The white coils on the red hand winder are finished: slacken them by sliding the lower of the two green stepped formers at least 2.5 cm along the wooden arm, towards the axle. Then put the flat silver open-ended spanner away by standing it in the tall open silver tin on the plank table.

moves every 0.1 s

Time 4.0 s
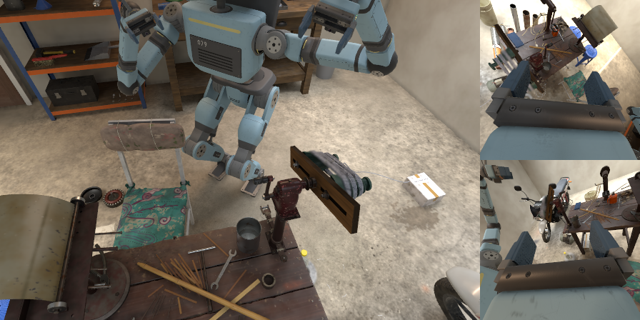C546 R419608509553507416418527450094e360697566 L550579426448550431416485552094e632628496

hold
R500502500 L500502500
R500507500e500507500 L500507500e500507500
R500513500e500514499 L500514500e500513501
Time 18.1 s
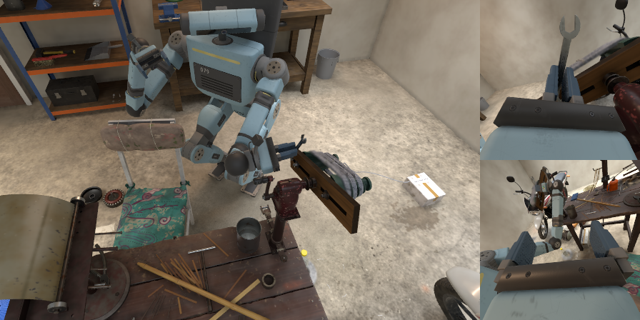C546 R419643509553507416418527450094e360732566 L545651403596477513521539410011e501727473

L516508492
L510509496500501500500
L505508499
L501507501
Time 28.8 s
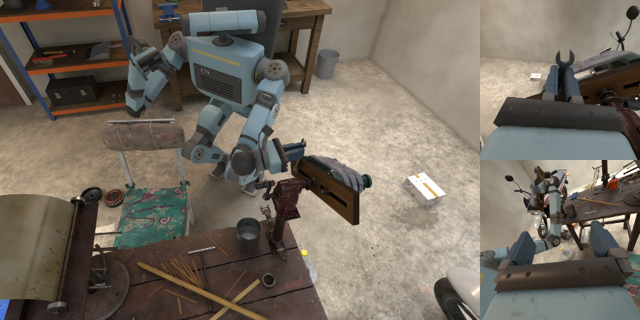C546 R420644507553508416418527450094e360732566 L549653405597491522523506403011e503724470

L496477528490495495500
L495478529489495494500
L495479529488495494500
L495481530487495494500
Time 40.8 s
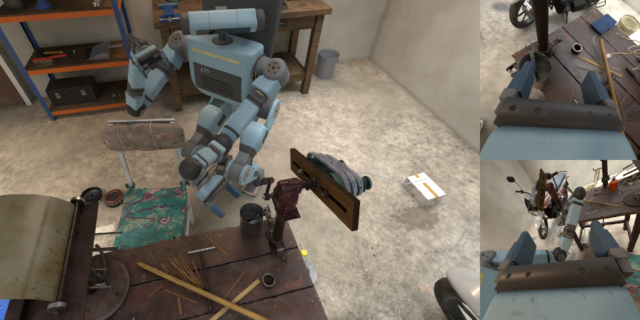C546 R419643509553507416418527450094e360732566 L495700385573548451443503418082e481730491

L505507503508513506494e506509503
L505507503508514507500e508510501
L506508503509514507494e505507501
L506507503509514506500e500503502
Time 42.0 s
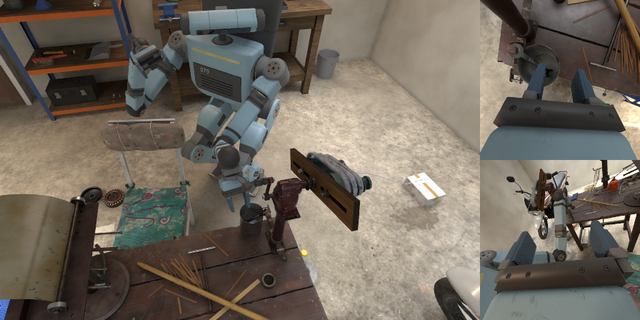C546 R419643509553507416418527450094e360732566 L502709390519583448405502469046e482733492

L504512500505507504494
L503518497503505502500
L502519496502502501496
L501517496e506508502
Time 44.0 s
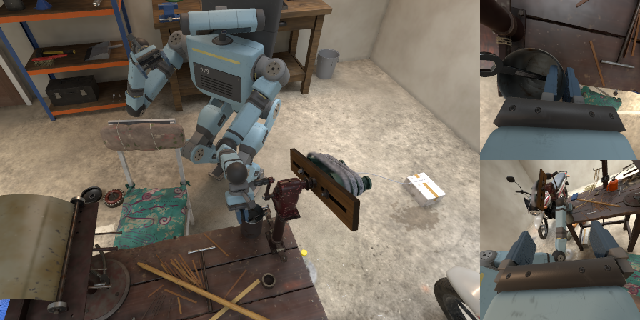C546 R419643509553507416418527450094e360732566 L504725387512587452403500477013e485737493

hold
L500500500500500500496
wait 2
L500496496
L499493492
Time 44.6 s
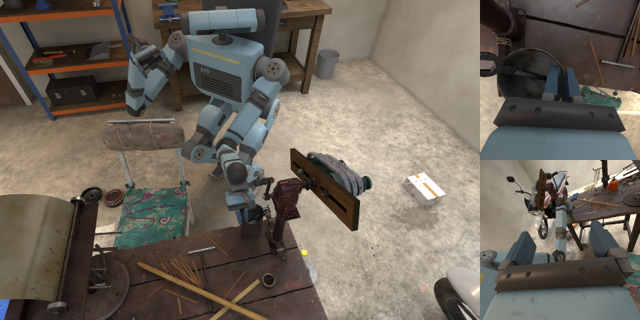C546 R419643509553507416418527450094e360732566 L504724386511587452403500477012e485737492

L498494487
L497497484
L497500483
L497501484
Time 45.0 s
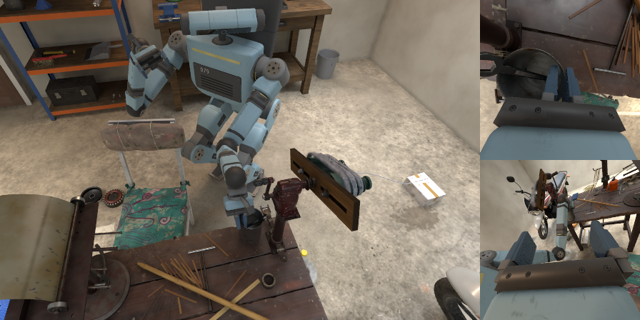C546 R419643509553507416418527450094e360732566 L503723380512587452403500477011e486733488

L498503488
L499505493
L499504497
hold
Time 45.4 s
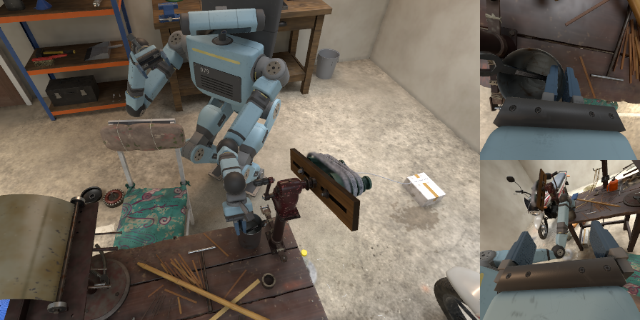C546 R419643509553507416418527450094e360732566 L502725376512587452403500477011e487732486

hold
L500500500
hold
hold
L500500500499500500518
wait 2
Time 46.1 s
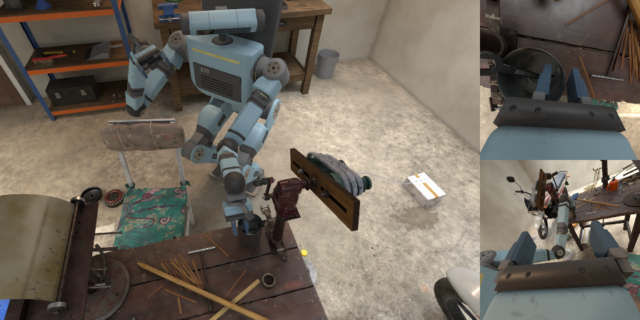C546 R419643509553507416418527450094e360732566 L502725376512586451403500477029e487732486

L500501500
L500495502
L499484505
L498476507e497494497
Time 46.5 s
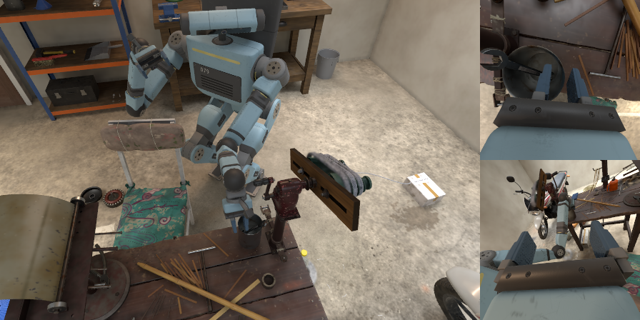C546 R419643509553507416418527450094e360732566 L502722377512586451403500477029e486731486

L497473508e497493497
L494474510499500500500
L487475513498500499500
L481478516497500499500
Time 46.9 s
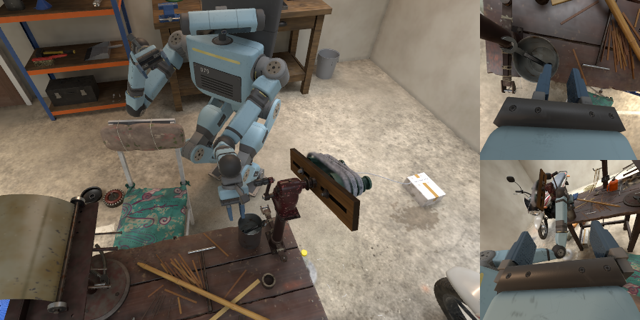C546 R419643509553507416418527450094e360732566 L498709382512585449403500477029e483728486

L478482518496500499500
L478487517496500499540
L482491513496500499540
L489495508498500499540
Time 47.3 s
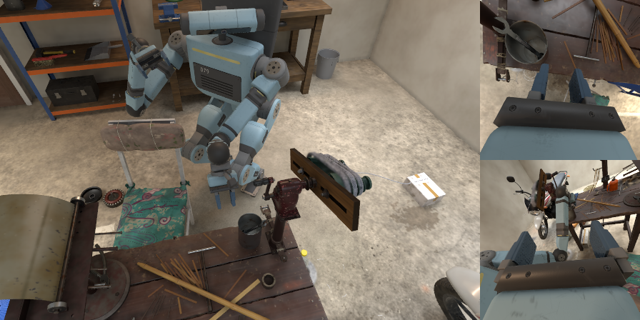C546 R419643509553507416418527450094e360732566 L489704389513582444403500477049e478729492

L495499503499500500540
L499500500500500500535e502502499
hold
hold
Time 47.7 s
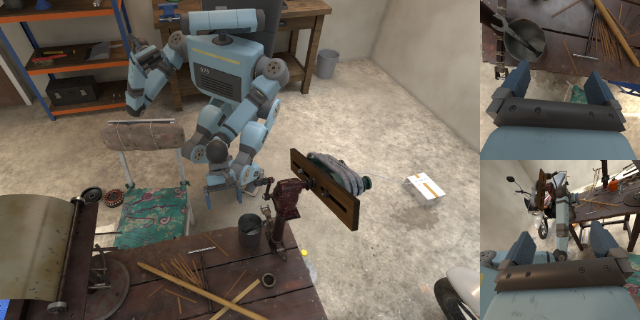C546 R419643509553507416418527450094e360732566 L489704389513582444403500477094e477729493

hold
hold
hold
hold
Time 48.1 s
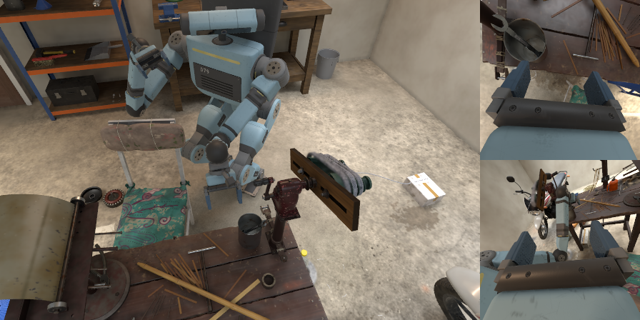C546 R419643509553507416418527450094e360732566 L489704389513582444403500477094e478729493

hold
hold
hold
hold
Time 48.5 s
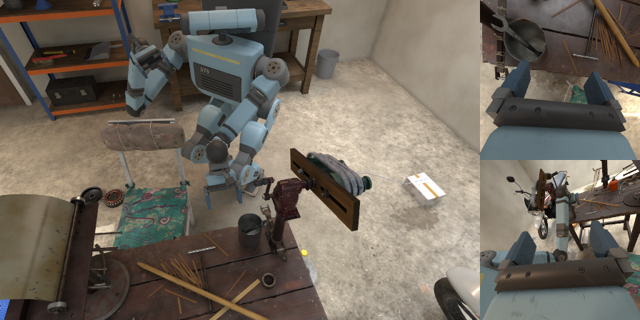C546 R419643509553507416418527450094e360732566 L489704389513582444403500477094e478729493

done
